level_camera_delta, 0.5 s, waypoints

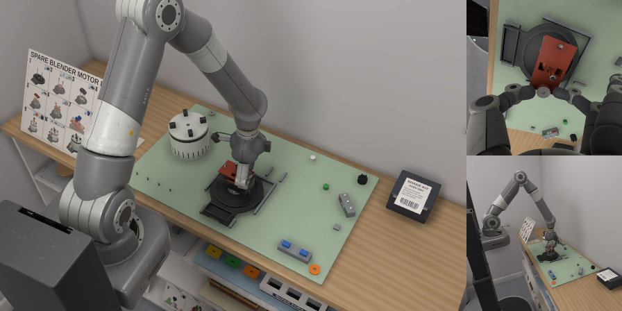R 20 1078 930, 0 100 0, 28 0 96, 30, tips 0 -27 157, 30 121 160, 0 25 160, -30 121 160. Base. Camera 1197, -2 73 68, 100 2 0

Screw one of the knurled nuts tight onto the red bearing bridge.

R500500500499412500499t500499500i500503497m500500500r500504497 B500500500
